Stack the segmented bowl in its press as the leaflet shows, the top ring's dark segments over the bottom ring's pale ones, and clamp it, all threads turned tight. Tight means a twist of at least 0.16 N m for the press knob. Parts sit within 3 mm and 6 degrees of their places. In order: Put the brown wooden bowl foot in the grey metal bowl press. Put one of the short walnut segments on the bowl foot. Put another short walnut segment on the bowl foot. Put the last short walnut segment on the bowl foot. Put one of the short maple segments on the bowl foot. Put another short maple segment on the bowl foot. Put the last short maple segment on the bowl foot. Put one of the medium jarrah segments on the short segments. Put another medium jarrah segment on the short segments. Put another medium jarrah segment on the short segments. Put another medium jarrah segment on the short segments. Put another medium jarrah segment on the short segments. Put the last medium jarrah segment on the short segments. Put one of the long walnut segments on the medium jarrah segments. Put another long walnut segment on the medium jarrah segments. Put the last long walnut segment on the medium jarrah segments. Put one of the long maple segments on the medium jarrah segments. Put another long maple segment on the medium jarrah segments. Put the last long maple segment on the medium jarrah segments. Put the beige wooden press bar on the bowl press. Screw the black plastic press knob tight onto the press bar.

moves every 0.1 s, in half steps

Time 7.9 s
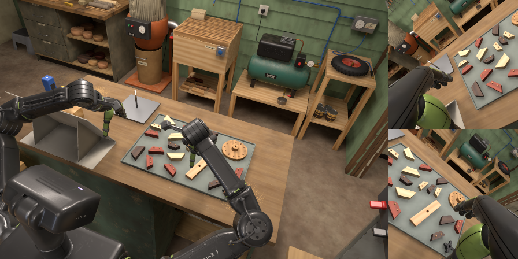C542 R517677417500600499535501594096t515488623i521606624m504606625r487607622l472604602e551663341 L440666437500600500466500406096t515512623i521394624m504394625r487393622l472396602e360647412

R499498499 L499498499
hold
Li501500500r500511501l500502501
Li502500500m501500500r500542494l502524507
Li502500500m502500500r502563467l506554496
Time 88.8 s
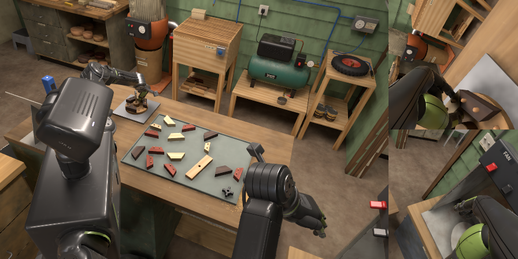C542 R564638329499600500598501519096t515488623i521606624m504606625r487607622l472604602e517625261 L441734569467594510463497407011t515471624i515434625m507455563r490457556l478458551e411647487

L499498499t500504500i500496500
hold
Li500499500
Lt501501500
hold
L499494499t501502500
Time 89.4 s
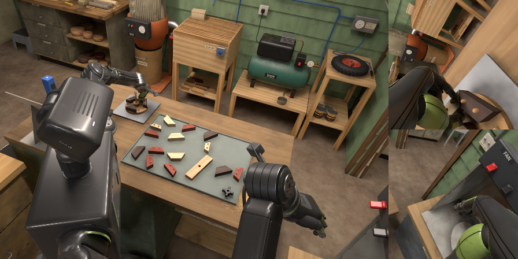C542 R564638329499600500598501519096t515488623i521606624m504606625r487607622l472604602e517625261 L441734569467594510463497407014t515473624i515432625m507455563r490457556l478458551e411647487

L499492499
L499480499t500502500
L500464497t499500500
L507446496500502500500t500501500i500499500m500501504r500502502l500501501
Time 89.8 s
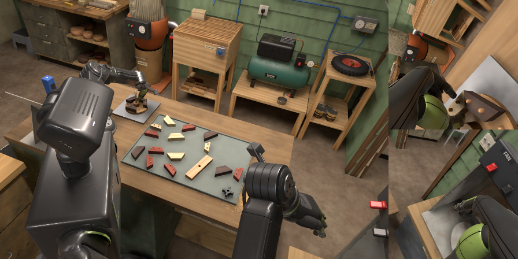C542 R564638329499600500598501519096t515488623i521606624m504606625r487607622l472604602e517625261 L441731569467594510463497407016t516475624i515432625m507455563r490457556l478458551e410646486

L519438491500506497500i500498500m500501506r500501504l501502505e476490492
L553448477496516493500t500502500m500500506l500501503e482496492
L589462466495528489500t500501501m500500506r500501506l501501505e496502498
L609476455493536487500t500501501m500500502l501501504e504506502
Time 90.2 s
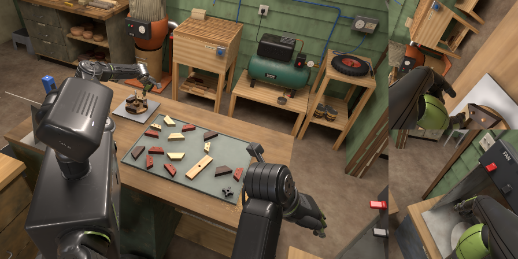C542 R564638329499600500598501519096t515488623i521606624m504606625r487607622l472604602e517625261 L453720565473595512452497412018t515476624i515430625m507456570r490459561l478460555e406645485

L615484447490538487500m500500502r500501505
L615488441489538488500m500500502r500500502l500500502
L611492434489538488500r500500501l500500501
L608496428489538488500m500500502
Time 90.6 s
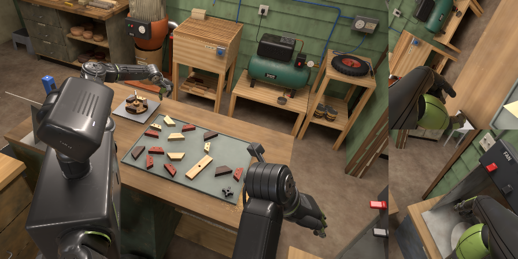C542 R564638329499600500598501519096t515488623i521606624m504606625r487607622l472604602e517625261 L478717553485598511428496430018t515477625i515430625m507456573r490460566l479461559e410647486

L603498425486538488500
L600498419486540488500
L597500414485540490500
L592504408485540492500
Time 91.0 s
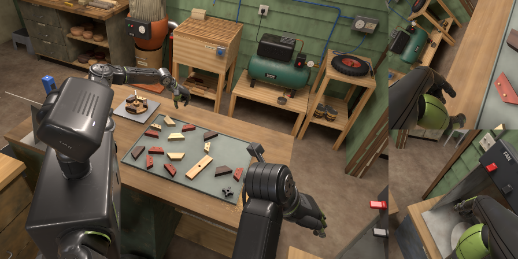C542 R564638329499600500598501519096t515488623i521606624m504606625r487607622l472604602e517625261 L501718536494600504411497455018t515477625i515430625m507457574r490460566l479461559e417650488

L589506405483542494500
L582508400482542495500
L576512397482544495500
L568516394480544497500
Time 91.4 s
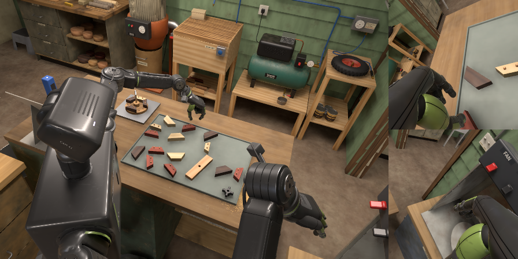C542 R564638329499600500598501519096t515488623i521606624m504606625r487607622l472604602e517625261 L520720514497600492401496486018t515477625i515430625m507457574r490460566l479461559e428653490

L562518394482544498500
L552524404483542500500e565522496
L539526419484536501500e564520495
L526530440487526501500
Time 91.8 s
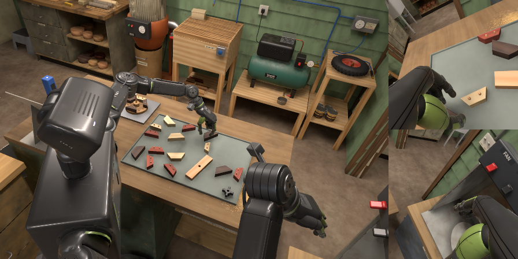C542 R564638329499600500598501519096t515488623i521606624m504606625r487607622l472604602e517625261 L532726493493598480402496517018t515477625i515430625m507457574r490460566l479461559e442658489

L512530461493516501500
L503520480497508500500
L500504492
L497498497500500500500
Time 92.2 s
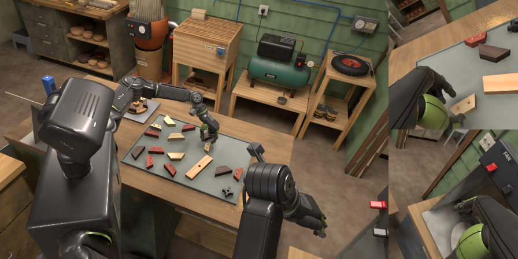C542 R564638329499600500598501519096t515488623i521606624m504606625r487607622l472604602e517625261 L533731488491597478403497525018t515477625i515430625m507457574r490460566l479461559e446661488

L499496499
hold
L500500497
L500514497500494500500
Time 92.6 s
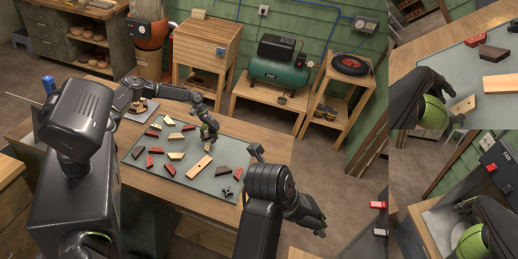C542 R564638329499600500598501519096t515488623i521606624m504606625r487607622l472604602e517625261 L534731488491597477403496525018t515477625i515430625m507457574r490460566l479461559e446661488

L502530496500488500500
L500536497500490500500
L497532497t500494500i500503501
L497518497
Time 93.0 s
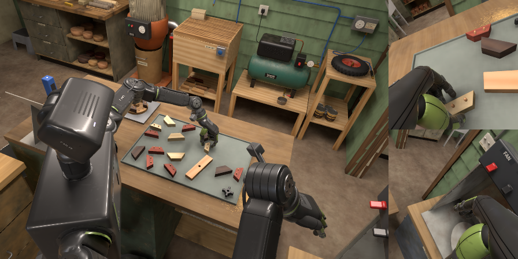C542 R564638329499600500598501519096t515488623i521606624m504606625r487607622l472604602e517625261 L534737488492597477402496519018t515476625i515430625m507457574r490460566l479461559e447663488

Lt500494500i500505500
L499498499t500495500i500507500
Lt499495500i500507500
Lt500496499i501505499
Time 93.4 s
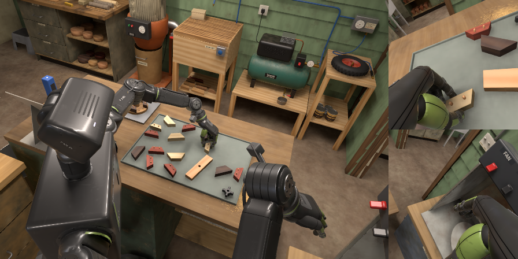C542 R564638329499600500598501519096t515488623i521606624m504606625r487607622l472604602e517625261 L534739488492597477402497519010t515470625i515434627m507456574r490460566l479461559e447664488

Lt501489496i502510496m500500498r500499498l500500498
Lt502483494i503516494m500500497r500500497
L497494497t501482494i502517494m500500497r500500497l501500497
L497478497m500500497r500500497
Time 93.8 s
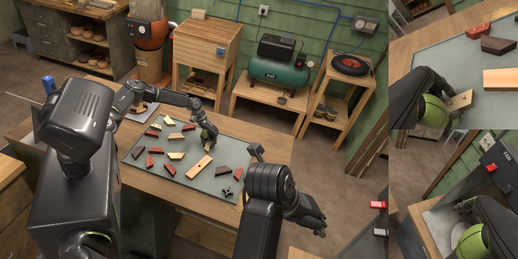C542 R564638329499600500598501519096t515488623i521606624m504606625r487607622l472604602e517625261 L534739488492597477402496519008t515469624i516435625m507456571r490460563l479461557e447664488

L499458499m500500497r500500497l501499498
L500436506500494500500t502483495m500500497r500500497l500499498
L497422517500482500500m500500497r500500497l500500498
L493420548500460500500m500500497l500500498
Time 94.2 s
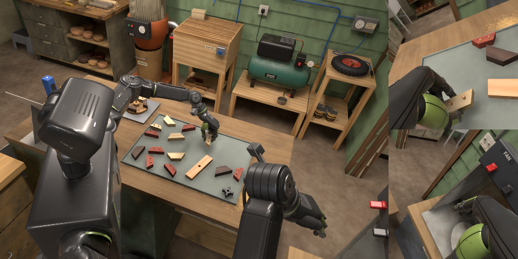C542 R564638329499600500598501519096t515488623i521606624m504606625r487607622l472604602e517625261 L534727490493597476401496513008t515469624i515435625m507456567r490460559l479460554e443659489

L487430576500438500500m500500497r500499498l500499498
L478444593500424500500
L469454598500422500500m500499498r500499498l500499498
L456460602500420500500
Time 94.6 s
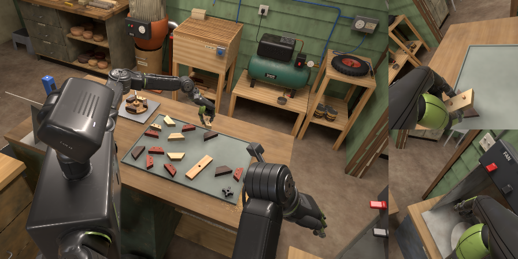C542 R564638329499600500598501519096t515488623i521606624m504606625r487607622l472604602e517625261 L531716506504597476405496469008t515469624i515435625m507456564r490459558l479459552e433654490

L443464603500420500500
L432468600500420500500m500500499r499498499
L421470600500418500500
L411474592503420500500
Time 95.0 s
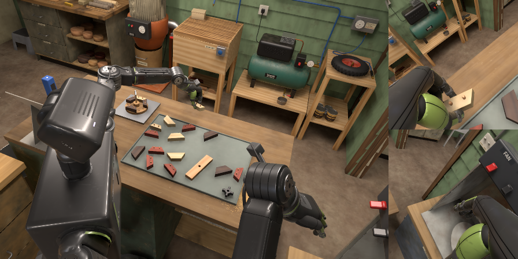C542 R564638329499600500598501519096t515488623i521606624m504606625r487607622l472604602e517625261 L516708532519597483446496416008t515469624i515435625m507455563r490457556l478459551e423651489

L404478585501422501500
L395478578500422500500
L389480569500422500500
Re503500503 L382482559501422501500e475500494
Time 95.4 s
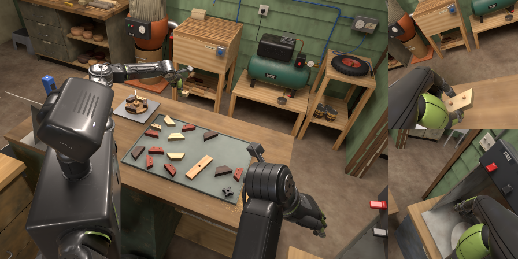C542 R564638329499600500598501519096t515488623i521606624m504606625r487607622l472604602e517625261 L495704550525597497501497400008t515469624i515435625m507455563r490457556l478459551e416649488

L378482549500422503500
L376484538500422500500
L372488528499420501500
L372488516499420501500
